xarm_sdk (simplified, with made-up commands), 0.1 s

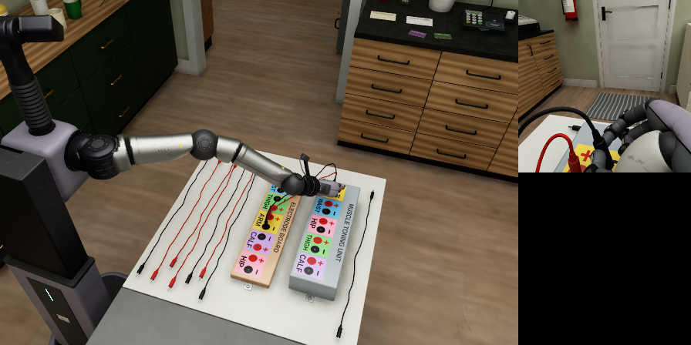R 432 -755 118, 79 -4 -61, -4 -100 0, 0, tips 16 30 89, 16 47 91, 6 38 53, -8 36 47. Base. Camera -641 -885 1185, 67 25 -69, 35 -94 1
arm.set_servo_cartesian([432.3, -755.2, 118.2, 179.9, -52.5, -2.4])
arm.set_gripper_position(2)
arm.move_thumb(15.6, 30.0, 89.4)
arm.move_index(15.7, 47.5, 91.2)
arm.move_middle(5.7, 38.0, 52.6)
arm.move_ring(-8.5, 36.0, 46.8)
base.move(0.0, 0.0, 0.0)

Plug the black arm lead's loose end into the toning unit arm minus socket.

arm.set_servo_cartesian([440.4, -759.4, 106.9, 179.6, -53.1, -2.1])
arm.set_gripper_position(0)
arm.move_thumb(18.4, 51.7, 73.3)
arm.move_index(20.6, 26.3, 74.3)
arm.move_middle(5.7, 38.0, 52.5)
arm.move_ring(-8.4, 36.0, 46.8)
base.move(0.1, 0.0, 0.0)
